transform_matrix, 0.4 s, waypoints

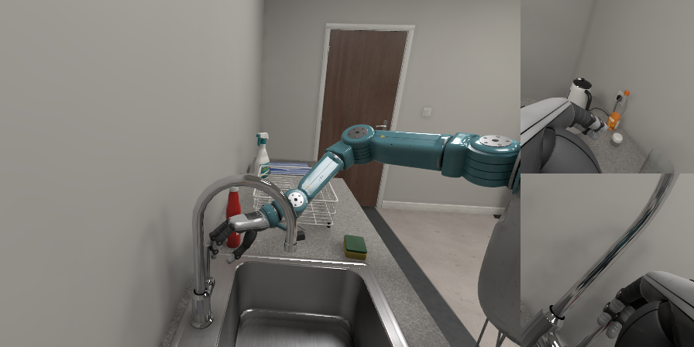R 506 -615 296, 55 -17 -82, 78 -24 58, 29, tips 15 24 124, 21 70 126, 4 65 124. L 421 26 638, 36 -79 -50, -88 -46 10, 96, tips 15 12 123, 21 -106 124, 4 -106 125. Camera 819 -133 696, -63 -71 -31, -76 65 3
right matrix: 0.292 0.781 0.553 0.506 0.956 -0.238 -0.169 -0.615 0.000 0.578 -0.816 0.296; gripper: 0.029; thumb: 0.015 0.024 0.124; index: 0.021 0.070 0.126; middle: 0.004 0.065 0.124
left matrix: 0.307 -0.882 0.359 0.421 -0.408 -0.462 -0.788 0.026 0.860 0.095 -0.501 0.638; gripper: 0.096; thumb: 0.015 0.012 0.123; index: 0.021 -0.106 0.124; middle: 0.004 -0.106 0.125

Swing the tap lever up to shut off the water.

right matrix: 0.287 0.784 0.550 0.503 0.958 -0.234 -0.166 -0.607 -0.001 0.574 -0.819 0.300; gripper: 0.037; index: 0.021 0.069 0.126; middle: 0.004 0.082 0.127
left matrix: 0.308 -0.882 0.358 0.423 -0.408 -0.462 -0.787 0.025 0.859 0.097 -0.502 0.637
